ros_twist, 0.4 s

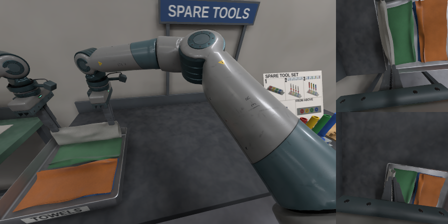R 638 141 120, 11 1 -99, -99 1 -11, 4. L 638 364 116, 11 0 -99, -99 1 -11, 4. Base. Head -11 32. Camera 144 -15 449, 83 -17 -53, -20 -98 0

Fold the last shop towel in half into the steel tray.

right_twist: {linear: {x: -0.049, y: 0.001, z: -0.040}, angular: {x: -0.01, y: -0.13, z: 0.00}}
right_gripper: {position: 0.006}
left_twist: {linear: {x: -0.050, y: 0.000, z: -0.040}, angular: {x: 0.01, y: -0.14, z: 0.00}}
left_gripper: {position: 0.005}
cmd_vel: {linear: {x: 0.000, y: 0.000}, angular: {z: 0.000}}
head: {pan: 0.00, tilt: 0.00}
